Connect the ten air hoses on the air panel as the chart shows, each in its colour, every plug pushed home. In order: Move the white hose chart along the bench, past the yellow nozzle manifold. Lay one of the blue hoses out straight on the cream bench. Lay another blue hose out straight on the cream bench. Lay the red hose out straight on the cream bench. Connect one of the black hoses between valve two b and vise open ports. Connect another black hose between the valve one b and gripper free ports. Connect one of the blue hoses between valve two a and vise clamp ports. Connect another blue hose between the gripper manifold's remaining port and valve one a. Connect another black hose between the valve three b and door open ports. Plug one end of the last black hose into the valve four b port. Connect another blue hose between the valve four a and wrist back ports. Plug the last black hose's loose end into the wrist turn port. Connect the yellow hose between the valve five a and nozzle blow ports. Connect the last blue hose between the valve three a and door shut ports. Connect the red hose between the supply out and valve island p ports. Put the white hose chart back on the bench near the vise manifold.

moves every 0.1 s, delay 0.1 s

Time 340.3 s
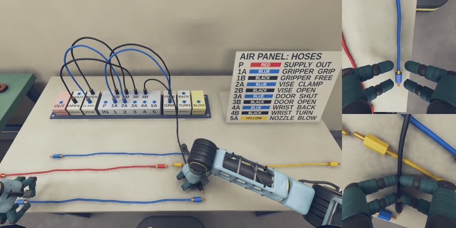C554 R518664295500600500588500548000t519492609i519508609m481509610r481490610e587609261 L380656275500600500500500400015t519516609i519484609m481483609r481516609e372536234 E500554

R501499499t500498499i500501499m500500498r500500498
R502498499t500493500i500506500m500505499r500495499
R502497499t500493500i500507501m500506500r500494500
R501494499t500494500i500507500r500494500
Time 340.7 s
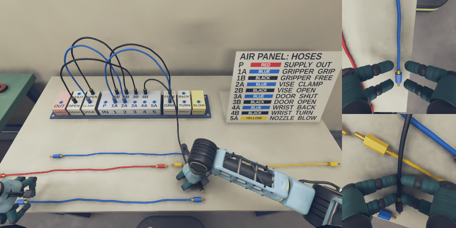C554 R519664294500600500588500548007t519488609i519512609m481512609r481488609e587609261 L380656275500600500500500400015t519516609i519484609m481483609r481516609e372536234 E500554

R500489499t500497500i500504500r500497500
R500483499t500499500i500501500
R500479498500499500500
R499482494500493500500
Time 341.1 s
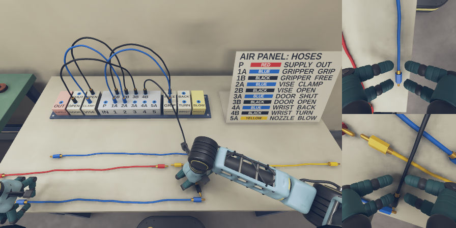C554 R518660294500600500588500548016t519484609i519516609m481516609r481484609e587609261 L380656275500600500500500400015t519516609i519484609m481483609r481516609e372536234 E500554

R497487490500486500500
R496493487500480500500
R495495485500477500500
R494496485500476500500
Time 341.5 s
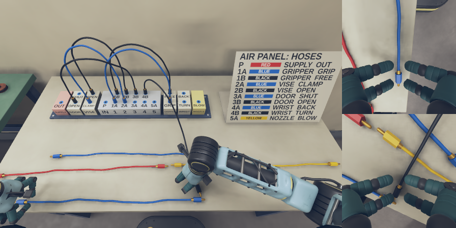C554 R517656292500600500580500561016t519484609i519516609m481516609r481484609e588608263 L380656275500600500500500400015t519516609i519484609m481483609r481516609e372536234 E500554

R494496484500476500500e501496508
R495496485500476500500
R495496485500477500500
R495496485500477500500
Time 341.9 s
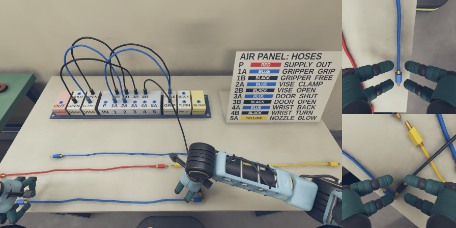C554 R515655287500600501560499580016t519484609i519516609m481516609r481484609e588607265 L380656275500600500500500400015t519516609i519484609m481483609r481516609e372536234 E500554

R494496484499477500500
R494496484499476500500
R494496485500476500500
R494496485500476500500
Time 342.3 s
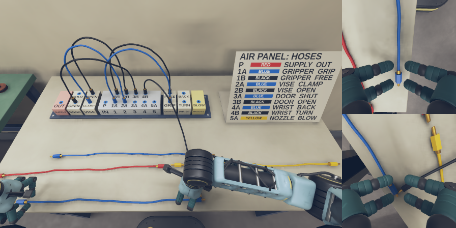C554 R513653282501600500537500593016t519484609i519516609m481516609r481484609e587607267 L380656275500600500500500400015t519516609i519484609m481483609r481516609e372536234 E500554

R494496484500476500500
R494496485500476500500
R495498485500478500500
R497505489499484500500
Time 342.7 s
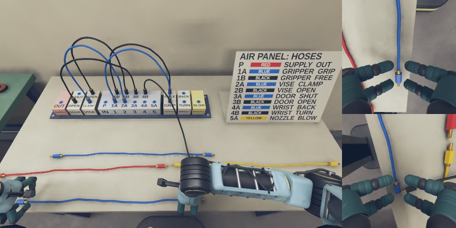C554 R511652278501600501511499599016t519484609i519516609m481516609r481484609e586606269 L380656275500600500500500400015t519516609i519484609m481483609r481516609e372536234 E500554

R499511494
R500511497
hold
hold
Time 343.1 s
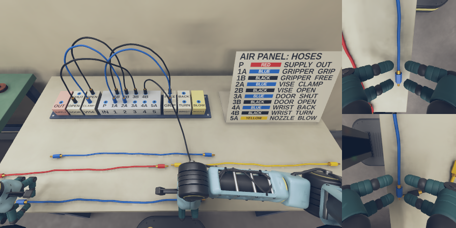C554 R510655276501600500500500600016t519484609i519516609m481516609r481484609e585606269 L380656275500600500500500400015t519516609i519484609m481483609r481516609e372536234 E500554

hold
hold
R501508500501500501500 L502507499
R501517500e503499498 L504515499
R501523500e503500497 L504522499
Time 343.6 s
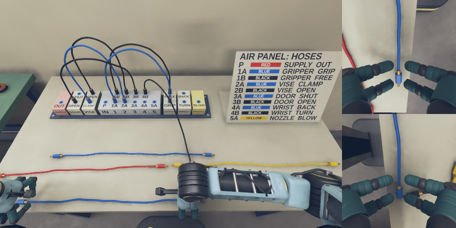C554 R510656276500600500500500600016t519484609i519516609m481516609r481484609e585606269 L380657275500600500500500400015t519516609i519484609m481483609r481516609e371537235 E500554

R501523499500500501500e502500497 L503522499
R501519499 L501519500
R501515499 L501514500
hold
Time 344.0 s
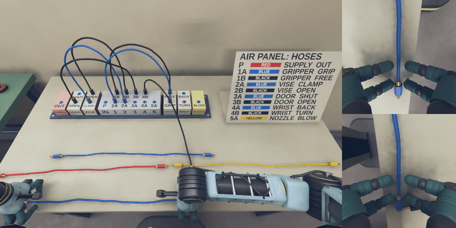C554 R510664276500600500500500600016t519484609i519516609m481516609r481484609e586607268 L381664275500600500500500400015t519516609i519484609m481483609r481516609e370543237 E500554

R501504499 L501503499
Li500499500
hold
Rr500500501 Lm500500501r500501501
Lt500501501i500499501
Rt500505501i500495501m500496501r500504501 Lt500496501i500504501m500504501r500496501
hold
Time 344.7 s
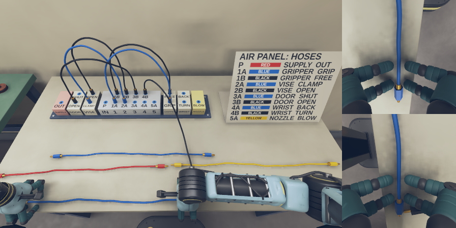C554 R510665276499600500500500600015t519484609i519516609m481516608r481484608e586607268 L381665275500600500500500400015t519516609i519484609m481484609r481515609e370544238 E500554

Rt500505500i500495500m500496500r500504500 Lt500495500i500505500m500505500r500495500
Rt500505500i500495500m500495500r500505500 Lt500495500i500505500m500505500r500495500
Rt500505500i500495500 Lt500495500i500505500m500505500r500495500
Rt500505501i500495501m500500501r500500501 Lt500496501i500504501m500499501r500501501
